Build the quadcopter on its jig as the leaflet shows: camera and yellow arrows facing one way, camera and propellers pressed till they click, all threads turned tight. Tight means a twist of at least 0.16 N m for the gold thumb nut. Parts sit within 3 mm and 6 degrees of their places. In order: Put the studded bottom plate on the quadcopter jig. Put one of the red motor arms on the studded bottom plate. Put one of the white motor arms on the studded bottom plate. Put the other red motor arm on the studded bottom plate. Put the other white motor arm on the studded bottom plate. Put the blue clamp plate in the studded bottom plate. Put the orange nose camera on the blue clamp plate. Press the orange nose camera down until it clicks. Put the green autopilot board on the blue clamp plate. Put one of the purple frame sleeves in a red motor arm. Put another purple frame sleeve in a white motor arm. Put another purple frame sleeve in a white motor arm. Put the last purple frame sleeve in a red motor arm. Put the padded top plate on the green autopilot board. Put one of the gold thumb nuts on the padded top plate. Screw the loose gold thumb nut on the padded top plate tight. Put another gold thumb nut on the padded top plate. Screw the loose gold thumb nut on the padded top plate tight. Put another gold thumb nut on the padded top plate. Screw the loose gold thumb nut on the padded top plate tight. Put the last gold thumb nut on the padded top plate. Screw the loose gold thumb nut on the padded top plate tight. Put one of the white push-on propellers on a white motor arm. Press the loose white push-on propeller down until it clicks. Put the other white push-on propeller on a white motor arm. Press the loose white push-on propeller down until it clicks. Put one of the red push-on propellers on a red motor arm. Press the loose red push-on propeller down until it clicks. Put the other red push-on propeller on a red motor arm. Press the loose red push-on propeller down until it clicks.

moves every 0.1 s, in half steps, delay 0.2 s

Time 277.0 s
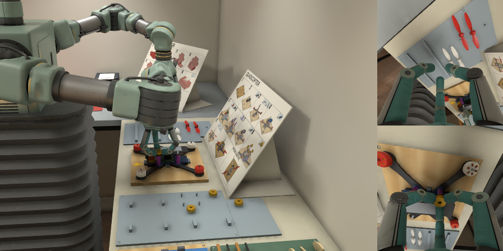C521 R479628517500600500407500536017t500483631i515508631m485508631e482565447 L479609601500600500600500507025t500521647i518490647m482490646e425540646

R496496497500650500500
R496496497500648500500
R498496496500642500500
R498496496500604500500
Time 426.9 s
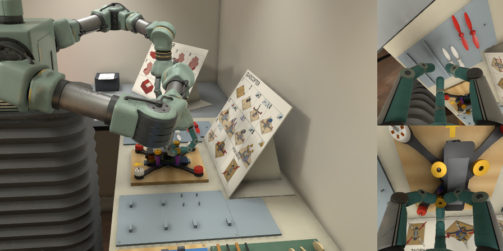C521 R493628519500600500546500589017t500484631i515507631m486509631e480576450 L479609601500600500600500507025t500521647i518490647m482490646e425539646

Rt500505497i492497495m507495495
hold
hold
hold
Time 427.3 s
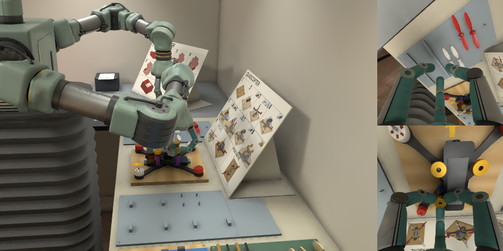C521 R493628519500600500546500589017t500484631i515508631m486508631e480576450 L479609601500600500600500507025t500521647i518490647m482490646e425539646

hold
R497496499t500502499i496498498m504497498
Rt500501500i499500500m501500500
Rt500499500i501501500m499501500
Rt500497500i502501500m498501500
Rt500496499i503502499m497502499
hold
Ri502501500
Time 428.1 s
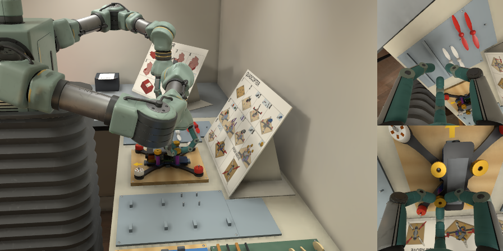C521 R493628519500600500546500589021t500482632i517509632m484509632e480576450 L479609601500600500600500507025t500521647i518490647m482490646e425539646

Rt500499501i501501501m499501501
R498496496500474500500t500499501i501501501
R498494496500430500500t500499501m499501501
R498494496500386500500t500499501m499500501
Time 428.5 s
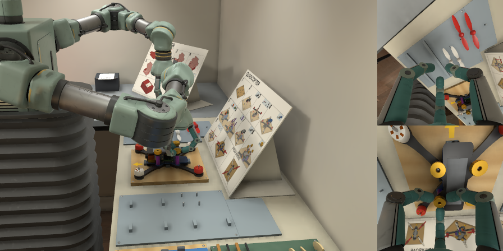C521 R493628519500600500546500589027t500478631i519510632m481511631e480576450 L479609601500600500600500507025t500521647i518490647m482490646e425539646

R499494498500358500500
R499496498500348500500
R499496498500344500500
R499496498500344500500
